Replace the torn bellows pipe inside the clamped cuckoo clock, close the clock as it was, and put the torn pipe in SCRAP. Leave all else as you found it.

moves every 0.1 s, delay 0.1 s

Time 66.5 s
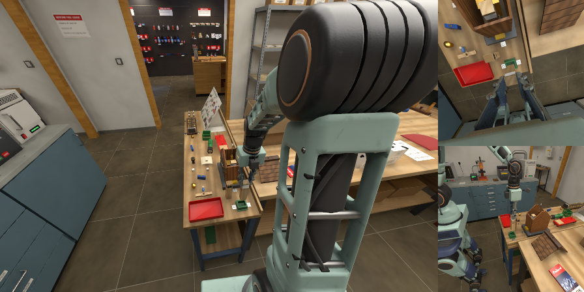C539 R530627356500600500598500518029e528508284

R497446505
R493450513
R489456523
R484464533
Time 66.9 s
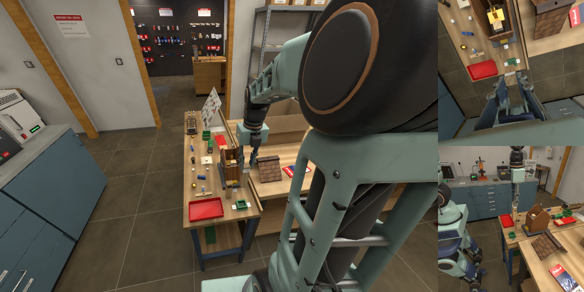C539 R528607362500600500598500518029e529507279

R480474542
R477482547
R476487549
R476489550
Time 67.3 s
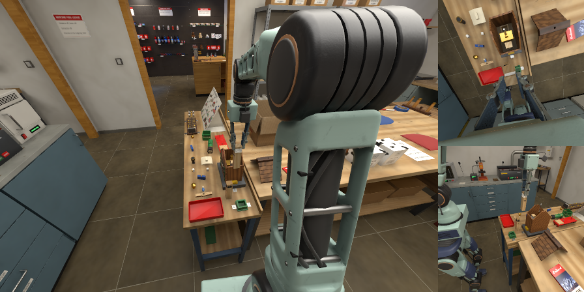C539 R517597384500600499598500518029e525512295

R476490549
R477490549
R480491550
R494495549
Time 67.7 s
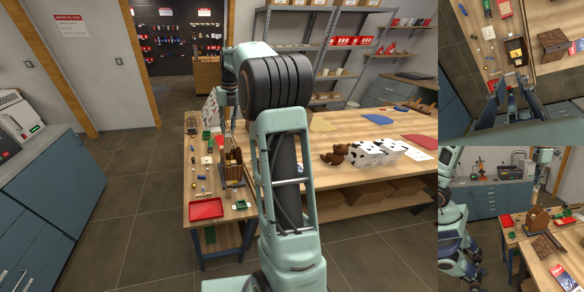C539 R509593403501600499598500518029e519525316

R516501546
R526515535
R522534522
R511541511
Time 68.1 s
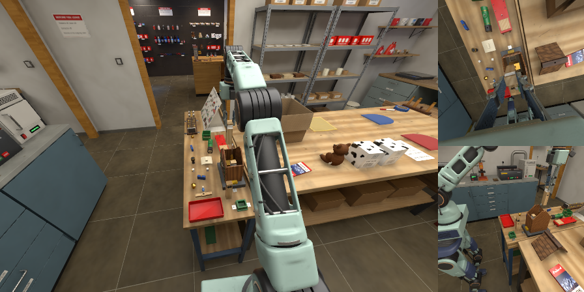C539 R517599417500600499598500518029e522541331

R503534504
R501521501
R501508500
hold
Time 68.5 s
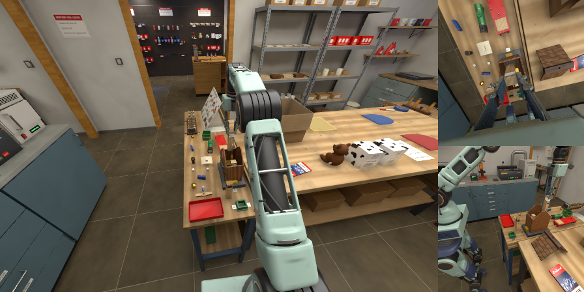C539 R518609419500600500598500518029e522540330

hold
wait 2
R499507499
R499515499
R499525500
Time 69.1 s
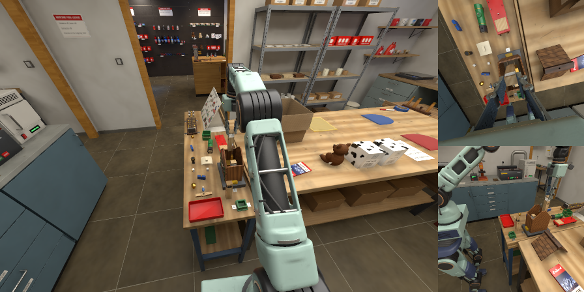C539 R518612418500600500598500517029e522540330

R500532500
R500535500
R499533500e495504503
R499527500
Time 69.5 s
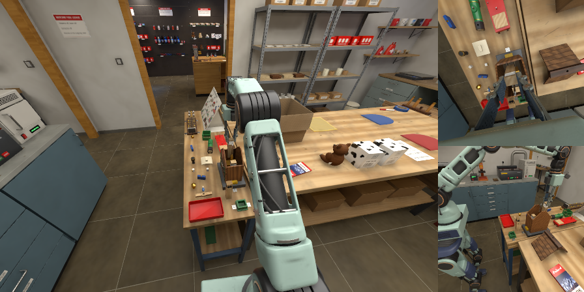C539 R517627418500600500598500518029e521542331

R500521500
R501515500
R501514500
R500515500
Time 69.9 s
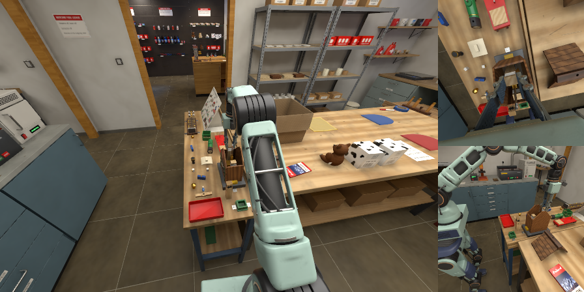C539 R518635418500600500598500518029e521544333

R500516500
R500516500
R500515501
R500514500
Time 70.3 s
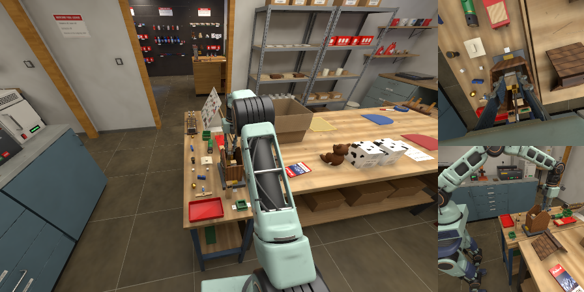C539 R518641418500600500598500518029e520546334

R500510500
R500505500
hold
hold
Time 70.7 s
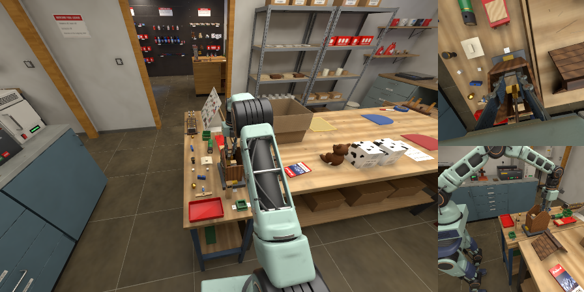C539 R517645418500600500598500518029e520547335

R500501500500500500510
R500501500500500500509
R500500500
R500497500
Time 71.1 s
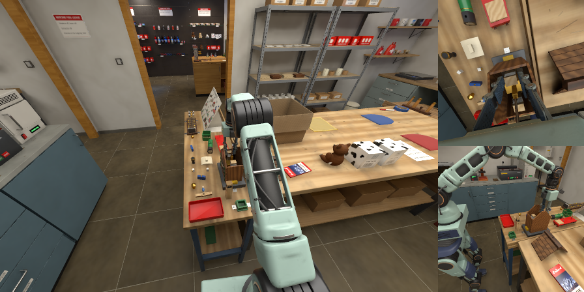C539 R517645418500600500598500518038e520547335

R500489500
R500481500
R500473500
R500468500
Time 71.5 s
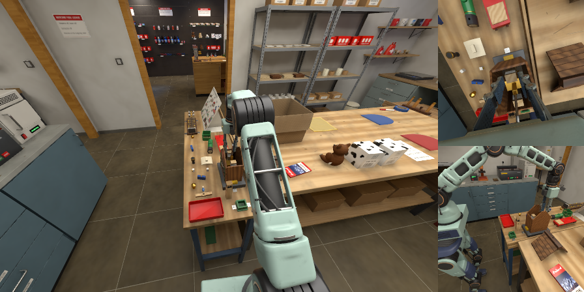C539 R517636418500600500598500518038e520544333

R500460500
R500455498
R496453494
R489458487
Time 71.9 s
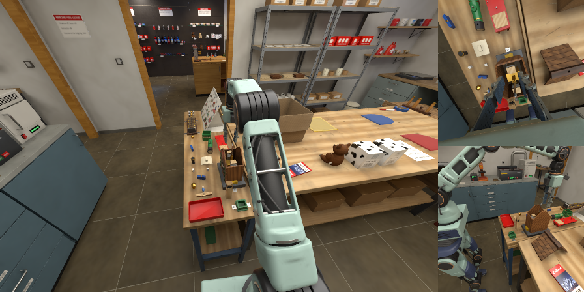C539 R516616416500600500598500517038e521539329

R479479475
R471502465
R468515461
R468520462
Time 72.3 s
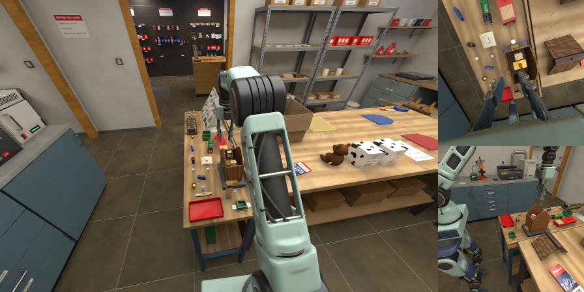C539 R504617401500600501598500518038e517528318

R469521462
R469521462
R469522461
R470524463
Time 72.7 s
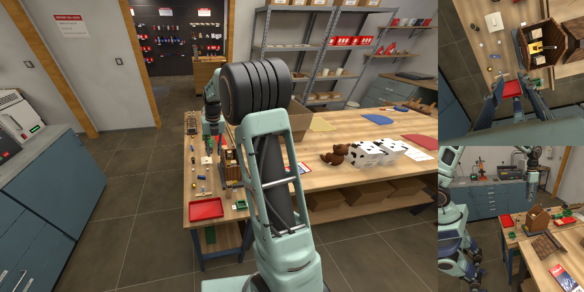C539 R492625387500600501598500518038e512521308

R472529466
R476536472
R483544480
R490550488
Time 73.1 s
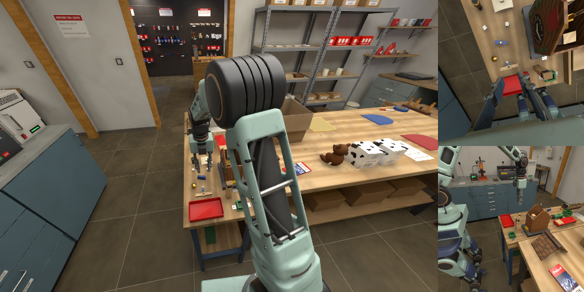C539 R481641374501600500598499518038e507522306

R496552495
R498550499
R500539500
R500527500
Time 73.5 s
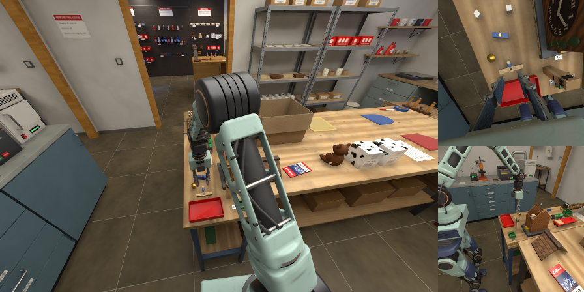C539 R480663373500600500598500518038e503530314

R500513500
hold
hold
hold
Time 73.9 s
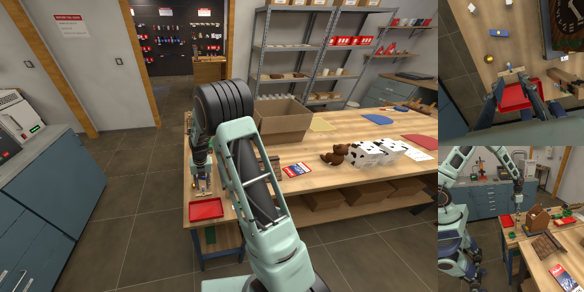C539 R480665373500600500598500518038e502531316

hold
R500505501500500500540
R500511501500500500540
R500513501500500500540e494508505
R500513500500500500540
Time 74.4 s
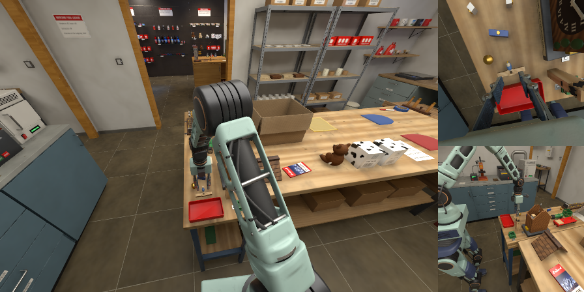C539 R480668373500600500598500518054e501533318

R499513500500500500540
R500513500500500500532
R500513500
R500513499
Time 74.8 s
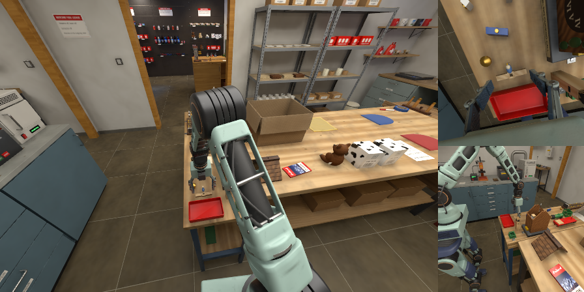C539 R480674373500600500598500518107e499537320

R500514500
R500513500
R500513500
R500512500
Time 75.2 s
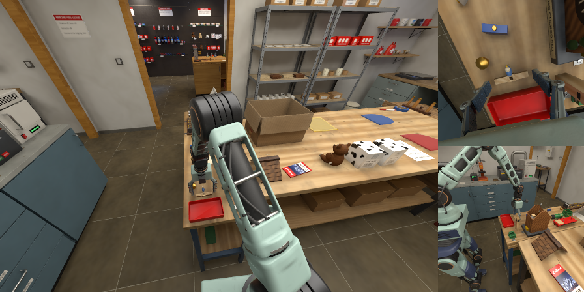C539 R480680373500600500598500518106e498540323

R500507500
hold
hold
hold
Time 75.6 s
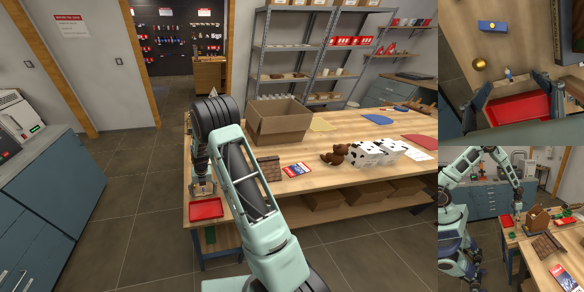C539 R480682373500600500598500518106e498541324

hold
R500500500500500500460
R500500500500500500460
R500500500500500500460
R500500500500500500460
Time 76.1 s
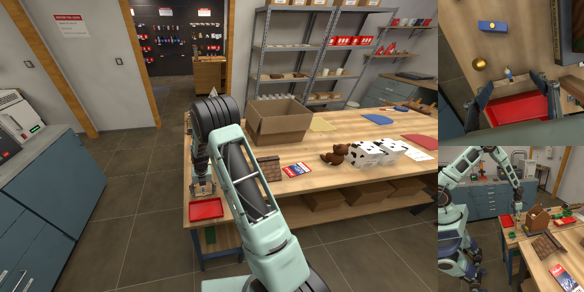C539 R480682373500600500598500518091e498541324

R500500500500500500490
R500500500500500500490
R500495500500499500490
R500485500
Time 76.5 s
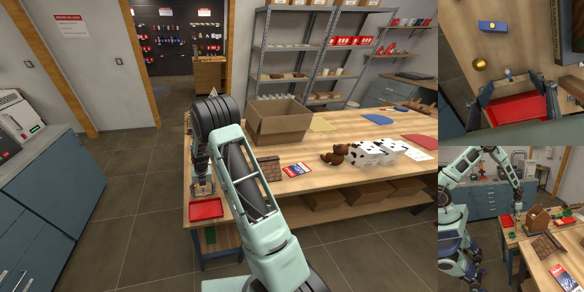C539 R480681373500600500598500518091e498541323

R500471500500495500500
R500458499500487500500
R501450499500481500500
R501447500500478500500
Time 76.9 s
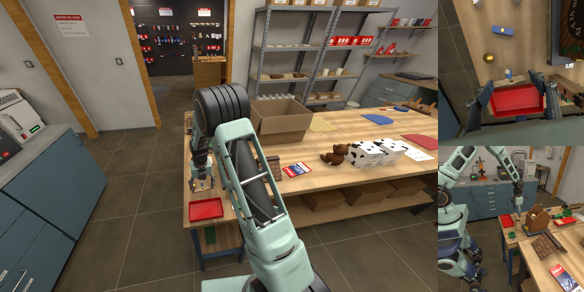C539 R480661373500600501592500539091e503531316

R501446501499477500500
R504447504499477499500
R509447508499475499500
R514449512500474500500
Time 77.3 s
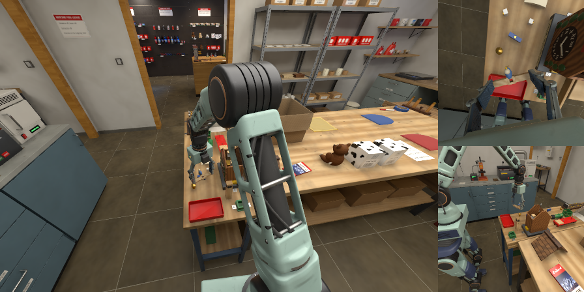C539 R482641375500600500575500567091e512521308

R520455518500474500500
R526460524500474500500
R531467528499474500500
R535473532500475500500
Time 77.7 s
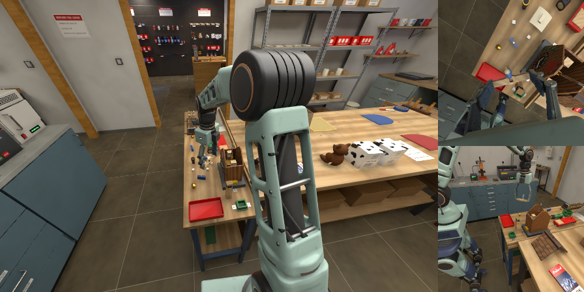C539 R493622384500600500543500590091e520519307

R537479534500477500500
R538482535500477500500
R539483535500477499500
R538484534501478499500
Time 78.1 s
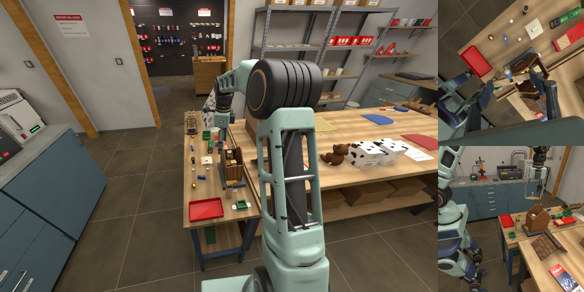C539 R510614399500600499509501600091e527524315

R530492528501480500500
R519505518501483500500
R509511509501488500500
hold
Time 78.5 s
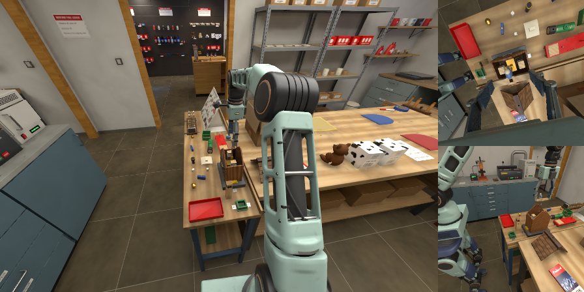C539 R519614408500600500483500599091e532530322

hold
hold
R500501500
hold
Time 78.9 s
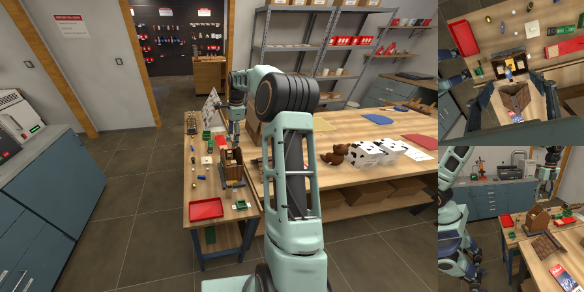C539 R519614408500600500482500598091e532530322

hold
hold
R499505499
R499510498
R499514499
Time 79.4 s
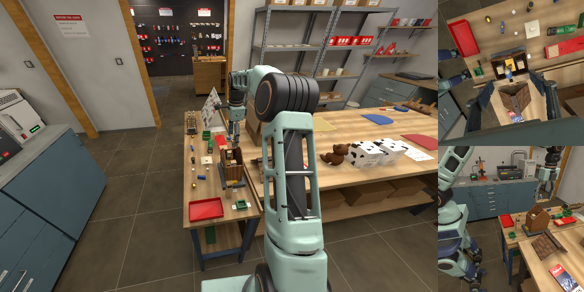C539 R519616408500600500482500598091e532530322

R500514500
R500516500
R500518501
R500524500
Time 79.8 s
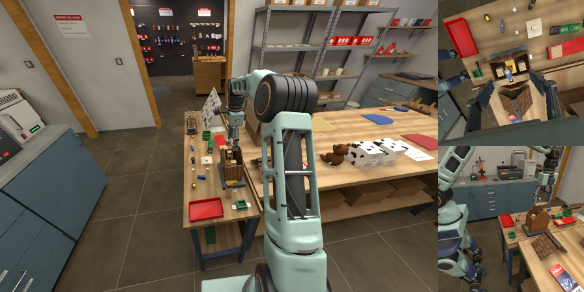C539 R519623408500600500482500598091e532531323

R500529500
R500528500
R500523500
R500516501
